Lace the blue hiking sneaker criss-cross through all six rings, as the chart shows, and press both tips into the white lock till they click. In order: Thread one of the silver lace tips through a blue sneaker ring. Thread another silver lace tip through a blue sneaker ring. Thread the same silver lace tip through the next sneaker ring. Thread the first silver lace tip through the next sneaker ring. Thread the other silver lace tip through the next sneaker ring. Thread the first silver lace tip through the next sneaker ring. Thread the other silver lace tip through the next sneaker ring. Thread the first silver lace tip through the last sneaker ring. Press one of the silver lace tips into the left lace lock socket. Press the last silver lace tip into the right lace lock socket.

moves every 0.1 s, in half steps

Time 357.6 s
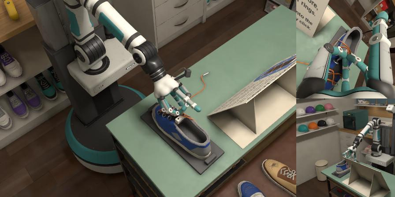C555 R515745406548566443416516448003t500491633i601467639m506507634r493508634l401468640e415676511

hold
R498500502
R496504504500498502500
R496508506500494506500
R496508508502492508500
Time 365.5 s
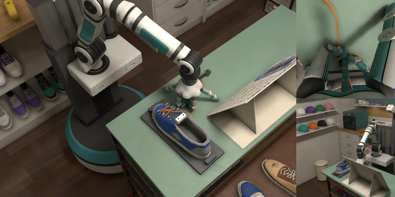C555 R523779440499600500470500405004t500491633i613464629m506507635r493508634l389464631e443683493

Rt500506497i494502505m497497496r505495497l503501502
Rr504495496l505502504
Ri494502505l505502504
R496502500i494502505l503501502
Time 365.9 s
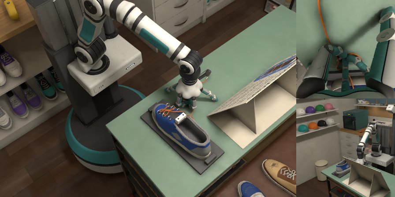C555 R523779440499600500470500405003t500492633i607465634m506507634r493508634l396466636e443683493

Ri494502505l502501501
hold
Ri494502505
hold
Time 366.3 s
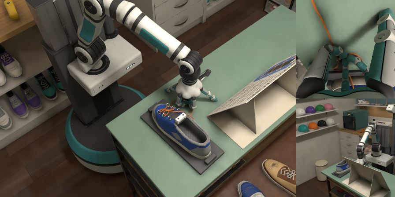C555 R523779440499600500470500405003t500492634i606466636m506507634r493508634l397467638e443683493

hold
R498502500i496501503l501500501
R500500498
R506496496498500500500
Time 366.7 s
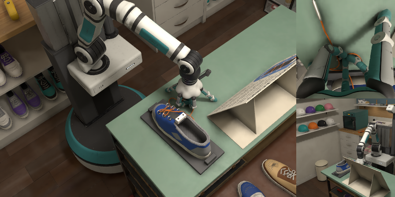C555 R524779440499600500470500405003t500492634i604466637m506507634r493508634l397467638e443683493

R514492495
R520484495
R520474493
R516470495
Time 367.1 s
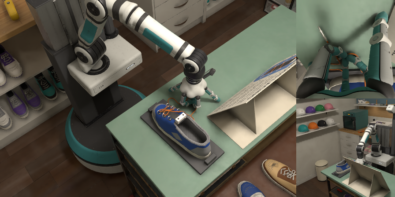C555 R528776439499600500470499405003t500492634i601467639m506507634r493508634l398467638e446684492

R508474498
R504484498
hold
hold
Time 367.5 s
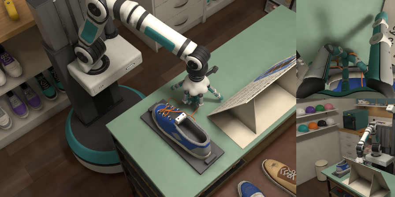C555 R530772438499600499470499405003t500492634i601467639m506507634r493508634l398467638e446684491

R496498500
hold
hold
hold
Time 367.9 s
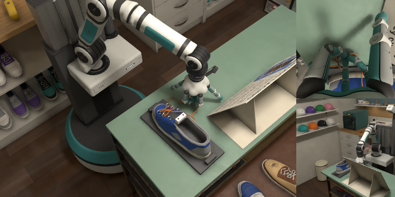C555 R529772438499600499470499405003t500492634i601467639m506507634r493508634l398467638e446684491

hold
hold
hold
hold
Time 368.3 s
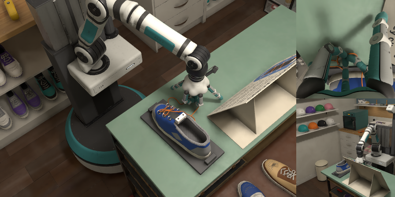C555 R530772438499600499470499405003t500492634i601467639m506507634r493508634l398467638e446684491

hold
hold
hold
hold
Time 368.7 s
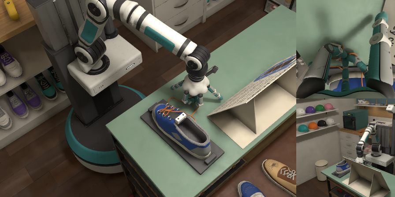C555 R530772438499600499470499405003t500492634i601467639m506507634r493508634l398467638e446684491

hold
hold
hold
hold
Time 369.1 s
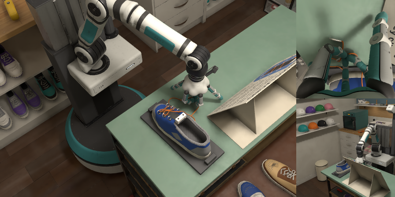C555 R530772438499600499470499405003t500492634i601467639m506507634r493508634l398467638e446684491

hold
hold
hold
hold
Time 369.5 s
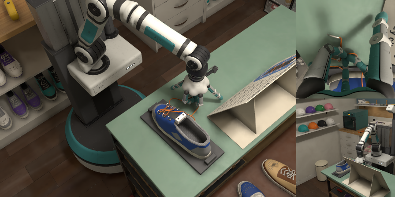C555 R530772438499600499470499405003t500492634i601467639m506507634r493508634l398467638e446684491

hold
hold
hold
hold
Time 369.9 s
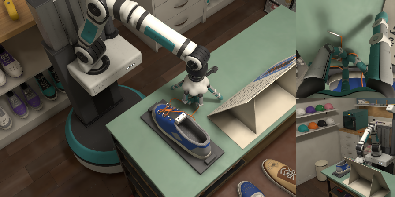C555 R530772438499600499470499405003t500492634i601467639m506507634r493508634l398467638e446684491

hold
hold
hold
hold
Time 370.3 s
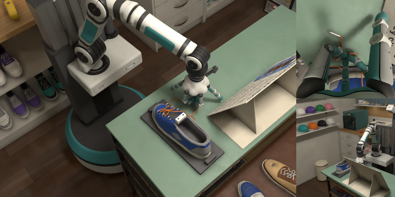C555 R530772438499600499470499405003t500492634i601467639m506507634r493508634l398467638e446684491

hold
hold
hold
hold
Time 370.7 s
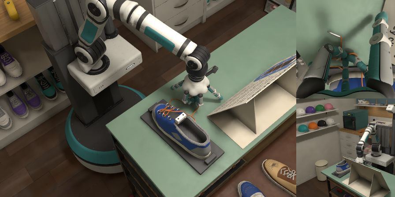C555 R530772438499600499470499405003t500492634i601467639m506507634r493508634l398467638e446684491

hold
hold
hold
hold
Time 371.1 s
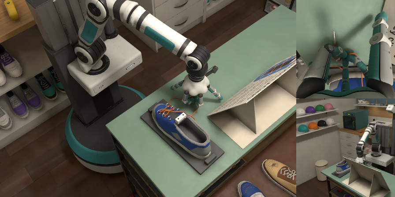C555 R530772438499600499470499405003t500492634i601467639m506507634r493508634l398467638e446684491

hold
hold
hold
hold
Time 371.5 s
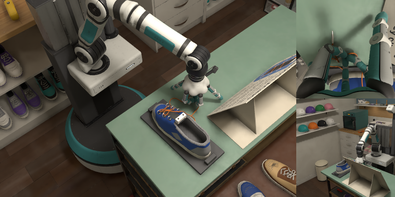C555 R530772438499600499470499405003t500492634i601467639m506507634r493508634l398467638e446684491

hold
hold
hold
hold
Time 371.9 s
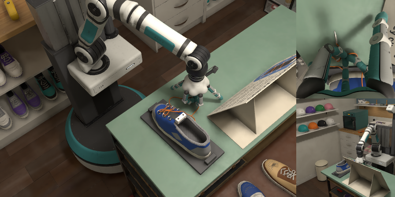C555 R529772438499600499470499405003t500492634i601467639m506507634r493508634l398467638e446684491

hold
hold
hold
hold
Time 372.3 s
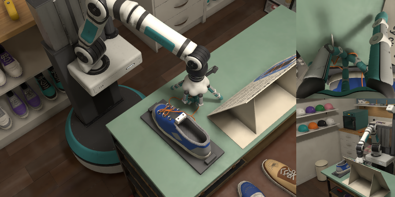C555 R530772438499600499470499405003t500492634i601467639m506507634r493508634l398467638e446684491

hold
hold
hold
hold
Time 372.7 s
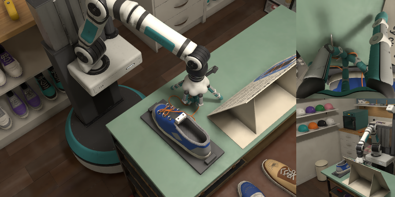C555 R530772438499600499470499405003t500492634i601467639m506507634r493508634l398467638e446684491

R500490500494502494500
R502482498485506487500
R504472496477510477500
R508466494470512469500
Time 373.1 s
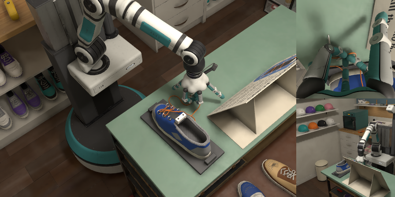C555 R531769438509599489465493407003t500492634i601467639m506507634r493508634l398467638e441681496

R506462494468514466500
R502464492468516464500
R495464486470520462500
R493466486474520461500
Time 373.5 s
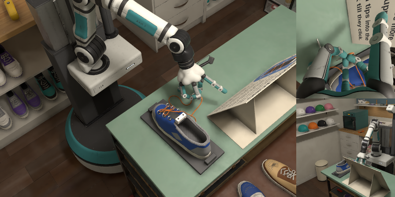C555 R532761434531588464450483415003t500492634i601467639m506507634r493508634l398467638e427677505

R493472490480514469500
R496482494485508479500
R498490496
R498496498498502498500
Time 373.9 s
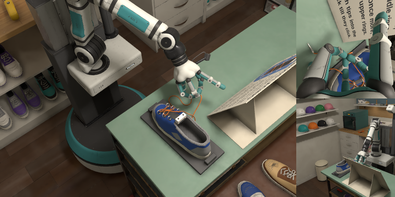C555 R532757433542577452441483421003t500492634i601467639m506507634r493508634l398467638e421676508

hold
hold
hold
hold
R491486490502504500500
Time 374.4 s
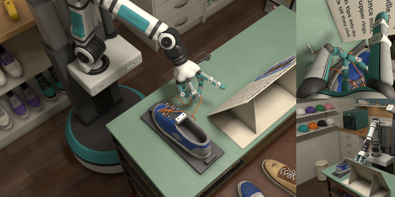C555 R532756432541577451440483422003t500492634i601467639m506507634r493508634l398467638e421676508

R485472479504510500500
R478454465508514500500
R474442453508520500500
R469442448504524496500
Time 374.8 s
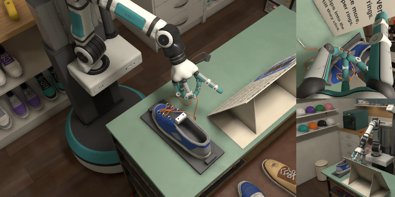C555 R528748425537579451432486428003t500492634i601467639m506507634r493508634l398467638e420676508

R465454446499528490500
R463470446491532482500
R463484450483532477500
R466496458481526479500
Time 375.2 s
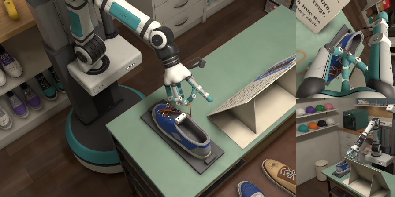C555 R520741412533570437415493448003t500492634i601467639m506507634r493508634l398467638e418676509

R470502464485520483500
R479508475491512488500
R485514487
R490514493
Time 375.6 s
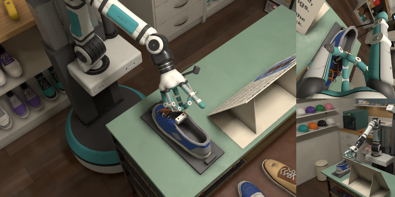C555 R516743407533564431411497454003t500492634i601467639m506507634r493508634l398467638e417676510

R494508494
hold
hold
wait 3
R496502500
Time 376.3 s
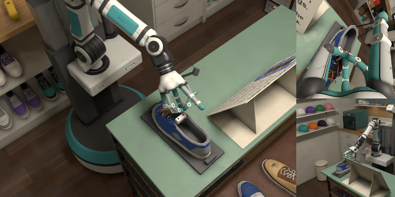C555 R515744406533564431411496454003t500492634i601467639m506507634r493508634l398467638e417676510

R494504502
R492506506500502502500
R492510508500502506500
R494512506503502512500
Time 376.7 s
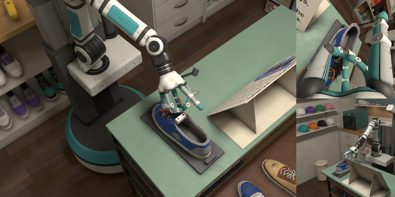C555 R515745407532565431411495455003t500492634i601467639m506507634r493508634l398467638e417676510

R496512504509504518500
R498510502513504519500
R498508502513504517500
R498504502511504513500
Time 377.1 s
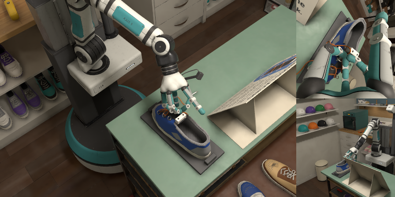C555 R514748409520574435411486457003t500492634i601467639m506507634r493508634l398467638e422676507

R498502500507502510500
R496500500504500504500
R496500500
hold
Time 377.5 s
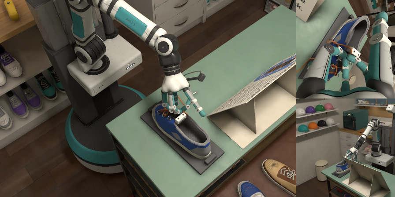C555 R514749409516577438411484457003t500492634i601467639m506507634r493508634l398467638e423676505

hold
hold
Rt500504497i502499498m497498497r503496496l499500499
R498500500502500502500i503499498l498500498
R498500498504500506500i504499497
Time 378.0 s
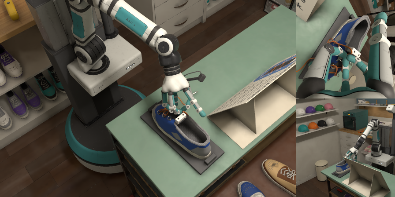C555 R514749409516577438411483457003t500492634i600467640m506507634r493509634l399467639e424676505

R498500496509500510500l496499497
R500500496511498509500
R498502498506498508500
hold
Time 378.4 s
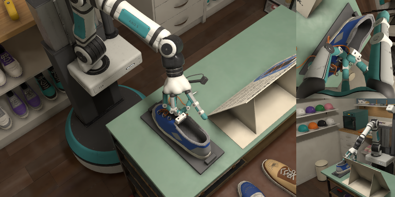C555 R514750408510582443413480455003t500492633i602467638m506507634r493509634l398467638e427677503

Rt500502498i504499497m498498498r503496497l496498497
Rt500499498m500500498r501499497
R498498500t500495499i504499497m502503499r499502498l491497492
Rt500494500i508497493m502504500r498503499
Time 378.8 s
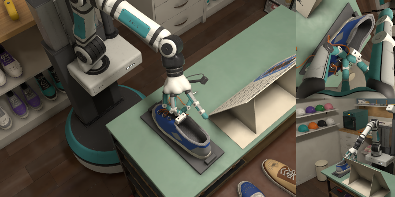C555 R514750408510582443413480455007t500489632i606466635m507508632r493509632l392465634e427677503

Rm501504500
Ri504499496l496499497
Rt500499500i502499497
R496498498
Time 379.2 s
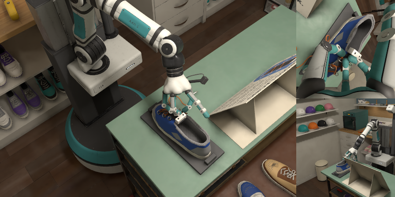C555 R514750408510582443413480455012t500486633i611464630m508511632r492511633l388464630e427677503

R496498496i502499498
hold
Rl498499498
hold
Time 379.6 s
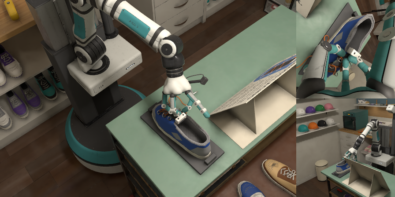C555 R514750408510582443413480455013t500486633i613463629m508512632r492511633l388464630e427677502

R496498500
Rl500500499
hold
hold
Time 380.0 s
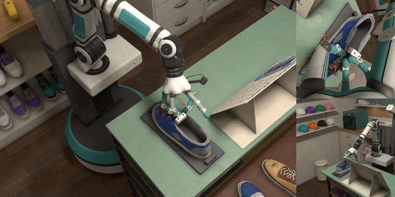C555 R514750408510582443413480455013t500486633i613463629m508512632r492511633l388464630e427677502

R496494500
R496492502l500500501
R494486504
R490482509502500500500l500500501
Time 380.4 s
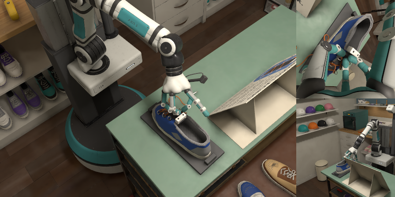C555 R513748408510582443413480455013t500486633i613463629m508512632r492511633l387463629e426677503

R485480513502498500500
R481486517504496498500
R475496523508492496500l499500499
R471506528510490493500
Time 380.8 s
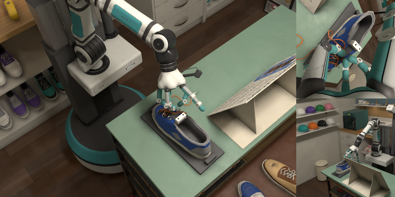C555 R510746412514583447415482451013t500486633i613463629m508512632r492511633l389464631e421676506

R469514530514486493500
R471518528516484493500l498499498
R477514521512488493500
R487506513506492496500
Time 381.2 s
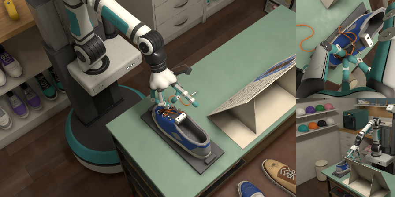C555 R504750419524587457420492441013t500485633i613463629m508512632r492511633l387463629e415676511

R492502506
hold
hold
hold
hold
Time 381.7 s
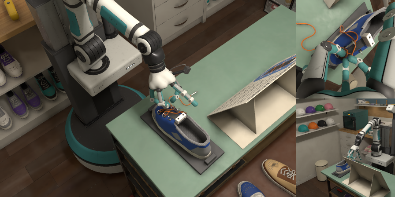C555 R504750419524587457420493440013t500485633i613463629m508512632r492511633l387463629e414676512

R504500494500498496500
R511500487498494492500
R517504483495492490500
R517510481495492490500
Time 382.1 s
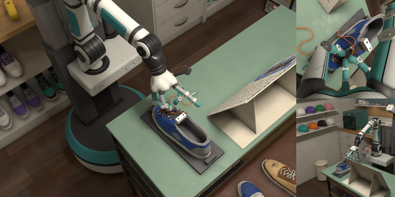C555 R508751416531585457423496437013t500485633i613463629m508512632r492511633l387463629e415676511

R513514483
R507514488
R504510494
R502506496
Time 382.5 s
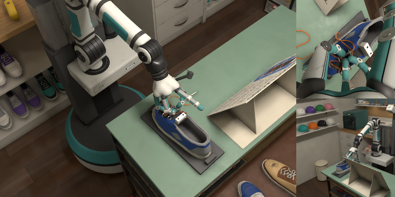C555 R510754414532584457423496436013t500485633i613463629m508512632r491511633l387463629e417676509

hold
hold
Rt500502500m499499500r502499500
Rt500505500m498496500r503497500
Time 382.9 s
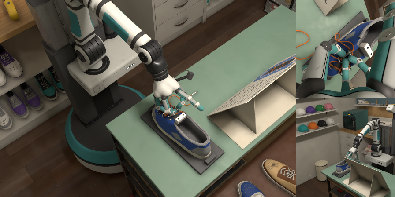C555 R510754414532584457423496436011t500487633i613463629m508511632r492510633l387463629e418676509

Rt500505500r503496500
Rt500505500m497496500r504496500
Rt500501500m497496500r504496500
Rt500501499m499499499r501499499
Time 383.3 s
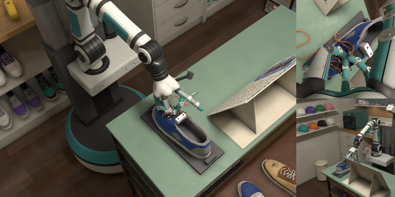C555 R510754414532584457423496436004t500491633i613463629m507508634r494508635l387463629e418676509

Rt500504498i498501502m497497497r503497497l501501501
Rt500505497i494502505m497496496r504496496l505502504
Rr504496496l507502506
Ri494502505l506502505
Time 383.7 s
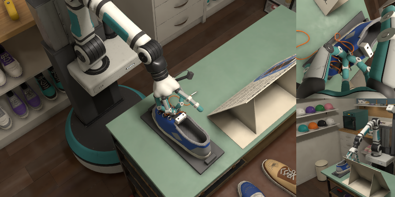C555 R510754414532584457423496436004t500491633i608465633m507508634r493508634l392465633e418676509

Ri494502505l506502505
Ri494502505l506502505
Ri494502504l506502504
Ri494502504l506502504
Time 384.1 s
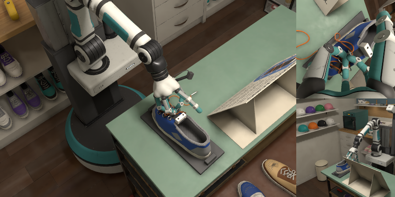C555 R510754414532584457423496436004t500491633i601467638m507508634r493508634l399467639e418676509

Ri494502504
Ri494502504l504501503
R500502498
hold
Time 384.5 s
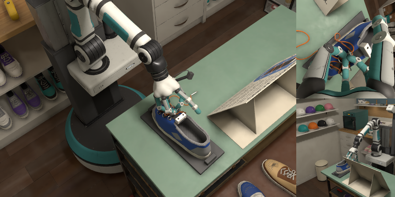C555 R510754414532584457423496436004t500491633i595469642m507508634r493508634l403468642e418676509

Ri498501501l499500499
hold
hold
R500500498504500496500l501500501
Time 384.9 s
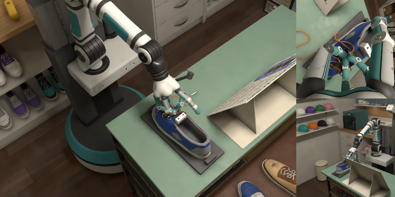C555 R510754414533584457423497436004t500491633i593470643m507508634r493508634l402468641e418676509

R500500498508502494500
R500498498512504491500
R502498498516504491500l499500499
R500496498520502497500l497499498
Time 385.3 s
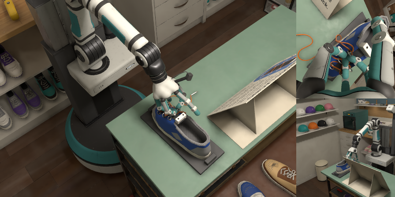C555 R510754414536586465422508438004t500491633i593470643m507508634r493508634l403469642e418676508

R500496500520498503500
R498496498518496507500l500500499
R498496498518494509500l501500500
R498494498519492511500
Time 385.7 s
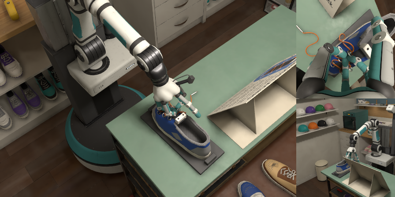C555 R510754414532592479424512437004t500491633i593470643m506509634r493508634l402468641e422676503

R498494498517490513500l504501502
R498496498513486515500
R496496498511484515500
R496496498507480516500
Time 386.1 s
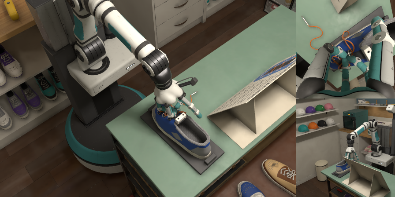C555 R509753414523597491429510430004t500491633i593470643m506509634r493508634l406469643e428678496

R496496498503476516500
R494496498499472516500
R494496498495468516500
R494498498493468516500
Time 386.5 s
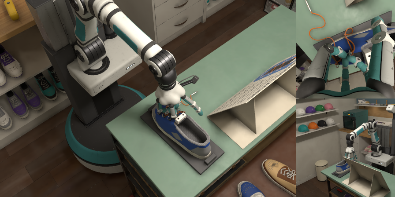C555 R508753414513599493446501416004t500491633i593470643m506509634r493508634l406469643e431679493

R492498498493468514500
R492496498493466514500
R490496501491466514500
R490498501493470514500
